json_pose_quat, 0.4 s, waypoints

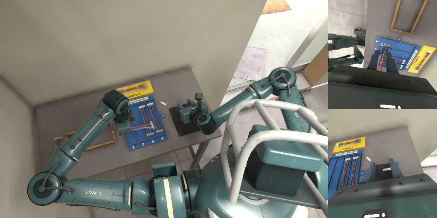R 447 68 876, 78 20 -59, 25 -97 -1, 40. L 328 330 959, -1 1 -100, 99 15 -1, 21. Base. Camera -48 243 1812, 46 -8 -89, -15 -99 1
{"right": {"position": [0.447, 0.068, 0.876], "rotation": [0.061, -0.885, -0.107, -0.448], "gripper": 0.040}, "left": {"position": [0.328, 0.330, 0.959], "rotation": [0.007, -0.652, -0.758, 0.002], "gripper": 0.021}, "base": [0.000, 0.000, 0.000]}

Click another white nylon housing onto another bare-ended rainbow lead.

{"right": {"position": [0.451, 0.064, 0.818], "rotation": [0.061, -0.886, -0.107, -0.448]}, "left": {"gripper": 0.000}}
